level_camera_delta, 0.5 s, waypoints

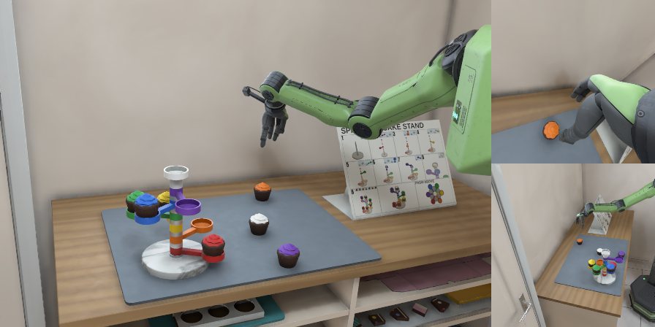R 93 453 1507, -14 99 4, 37 1 93, 75, tips 15 2 124, 24 92 125, 6 92 125, -10 40 66. Base. Camera 671, 2 34 94, 100 -5 0

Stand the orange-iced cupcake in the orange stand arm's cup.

R494634508497456484501t500500500i500500501m500500500r500500500 B500500500
